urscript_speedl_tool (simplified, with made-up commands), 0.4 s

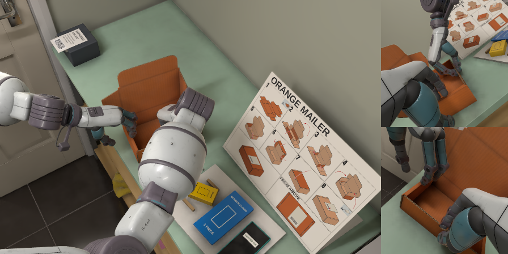R -54 1083 731, 8 99 -12, -53 14 84, 0, tips 23 47 152, 29 65 154, 6 63 152. L -215 1056 727, 23 97 11, -88 26 -39, 45, tips 21 -25 153, 30 -91 155, 6 -92 154. Base. Camera 1932, 0 81 58, 100 0 0

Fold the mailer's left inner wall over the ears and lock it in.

right: speedl(in_tool([0.000, 0.000, 0.000, 0.00, 0.00, 0.00]), a=5)
right: rq_move(254)
right: set_thumb([0.000, 0.000, 0.000])
right: set_index([0.000, 0.000, 0.000])
right: set_middle([0.000, 0.000, 0.000])
left: speedl(in_tool([0.000, 0.000, 0.000, 0.00, 0.00, 0.00]), a=5)
left: rq_move(160)
left: set_thumb([0.000, 0.000, 0.000])
left: set_index([0.000, 0.000, 0.000])
left: set_middle([0.000, 0.003, 0.002])
set_base([0.000, 0.000, 0.000])
